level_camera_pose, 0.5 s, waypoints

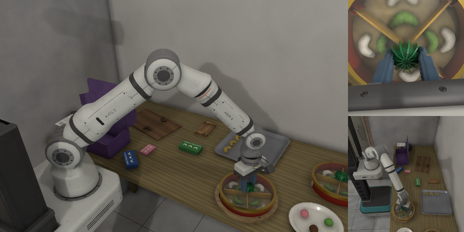R 236 775 793, 1 100 1, -83 1 -56, 33. Base. Camera 835, -2 51 86, 100 4 0
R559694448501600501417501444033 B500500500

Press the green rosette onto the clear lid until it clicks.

R559694448501600501417501444058
